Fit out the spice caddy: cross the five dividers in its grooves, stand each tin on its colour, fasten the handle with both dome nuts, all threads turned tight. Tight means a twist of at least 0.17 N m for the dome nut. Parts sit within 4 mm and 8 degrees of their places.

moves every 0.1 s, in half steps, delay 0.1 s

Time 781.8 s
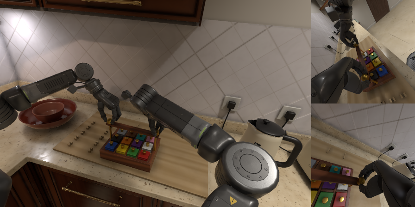C529 R510604381500600499559500581015t511532623i525561625m506562625r490542556l478542551e550564303 L458604396500600500403500523016t518469624i523437626m505439625r490457556l478458551e378576356

R497496497502478501500t500499500i500501500r500499500 L499496498499478502500
R499496496500464500500t500498500i500501500m500501500 L500498500498464501500t500501500i500498500m500498500
R499500498498440501500t500498500i500502500m500502500 L499500498500440500500t500501500i500498500m500498500
R499498498500426500500t500497500i500503500m500503500 L499498496500424500500t500503500i500497500m500497500
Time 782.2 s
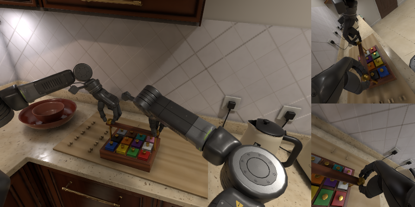C529 R510604381500600499536500593020t510530624i525564626m506565625r490541556l478542551e554566300 L458604396499600500400499497021t518472625i523435626m505436625r490457556l478458551e373574355

R501498496502446499500m500503500 L501496496500444500500i500497500
R501498496502476499500t501498500i500503500r500500502l500499501 Lt500501500i500497500m500498500r500501501l500501501
Rt503499501i499502500r500500504l500499504 L499498498500496500500t498500500i500499500m500498500r500501502l500501504
Rt504499501r500499503l500499503 L498500499t498500500m501498500r500502506l500501503
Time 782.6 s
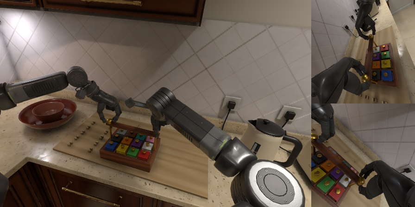C529 R510604381501600500512500599025t510527624i525567626m506568625r490541557l478541552e558569297 L458604396499600500404499472026t518474625i524432626m505434625r490458556l478459552e369571353

Rr500499506l501499505 Lr500501504l501502504
Rt502499500 Lt499500500r500503504l501502503
Rr500500504l500500503 Lr500501505l501501503
R498496494r500500502l500500502 L501496496t499500500
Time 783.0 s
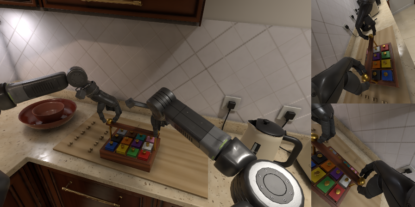C529 R510604381500600500512500599027t514526624i524568626m506568625r490540563l479540557e558569297 L458604396500600500404500472027t516474625i524432626m506432625r490460562l479461557e369571353

Rt501500500r500500502 Ll500500502
hold
Rl501500501
hold
Rl500499501
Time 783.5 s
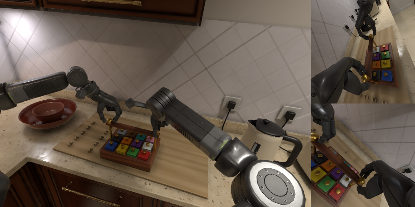C529 R509604380500600500512500599027t515526624i524568626m506568625r490540566l479539559e558569297 L458604396500600500404499472027t515474625i524432626m506432625r490460566l479461559e369571353

Lt500495500i500506500m500505500
L498498499500502500500
Lt500495500i500507500
Rl501500500 L499498498500502500500t499500500i500507500m500501500
L499498498500502500500t500489497i499507498m500505498r500500499
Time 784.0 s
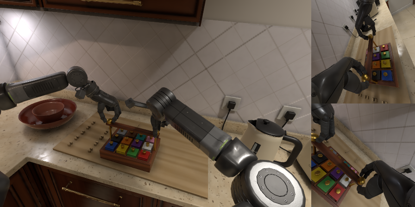C529 R510604380500600500512500599027t515526624i524568626m506568625r490540566l478539560e558569297 L458604396500600500404499473019t515471625i524438626m506436625r490460566l479461559e369571353

L498498499500504500500t502476491i498511495m499511495r500500497l501499498
L498498499500506500500t503474490i498511495m499511495
L498496499500510500500t502478492m500510496r500500497l501499497
L499496498502520499500t501478492i498512496m500511496r500500497
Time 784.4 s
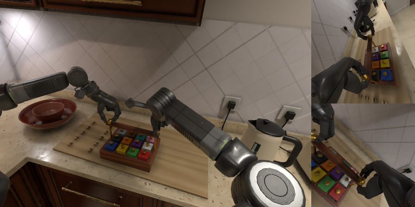C529 R509604380500600500512500599027t515526624i524568626m506568625r490540566l479539560e558569297 L458604396499600499403499477015t516468624i524439625m506437624r490460563l479460557e370572353

L499496498500530500500l500500498
L499496498500538500500t501477492r500500497l500500498e525508508
L499496498500540500500
L499496498500538500500t499474490i497514495m500511496r500499497l500499498
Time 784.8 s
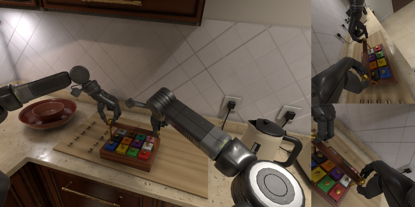C529 R509604380500600500512500599027t515526624i524568626m506568625r490540566l479539560e558569297 L458604396500600500400500501015t519468624i524438626m506438624r490460559l479460554e374574355

L499496496500532500500t498472488i497516494m500512495l500499498
L499496496500526500500t498470487i497518493m500513494l500499498
L499496496500520500500t497470487r499499498l500499498
L499496496500512500500
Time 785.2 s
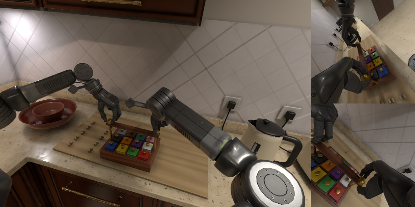C529 R509604380500600500512500599027t515526624i524568626m506568625r490540566l479539560e558569297 L458604396500600500402500520014t519468624i524438626m506439625r490459557l478459552e378576356

L499496496500506500500
Lr500498499
hold
Lt496470486
Rt500503500i500496500m500497500 Lt496477491i498513495m500509496
R499498498499502502500t500505500i500493500m500495500 L499496496500498500500t498492498i499505499m500503499
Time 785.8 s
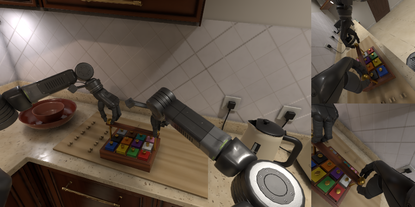C529 R509604380500600500512500599027t515526624i524568626m506568625r490540566l479539560e558569297 L458604396500600500402500522014t519468624i524438626m506439625r490457556l478458551e379576356

L499496496500492500500t500501500i500499500m500499500r500501500
R501498498t500504500i500498499m500501500 L499496496500480500500t500501500i500498500m500499500
R501498496500502500500t500504500e496492501 L499496496500464500500t500501500i500498500m500498500
R501498496500504500500t500504499i499494499m500496499 L499496496501438502500t500502500i500498500m500498500e457478484
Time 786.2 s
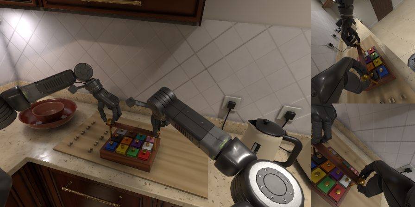C529 R510604381499600500513501599019t515530624i524564626m506566626r490540566l479539560e558569297 L458604396500600500401500512019t519471625i525437626m506437625r490458556l478458551e375575356

R499496498500506500500t501513496i498488497m500491497r500500498l500500498 L499496496500424500500t500504500i500495500m500495500r500500501l500501501
R499496498500508500500i498487497m500490497r500500497l501500497 L499498496499444498500t498504500m500495500r500501504
R499498498500514500500t502516494i498487496 Lt497502500i499497500l501502505
R499496498502526499500t503519493i497487496m500490496r500500497l501501497 Lt497501500m500499500r500501507l501501504
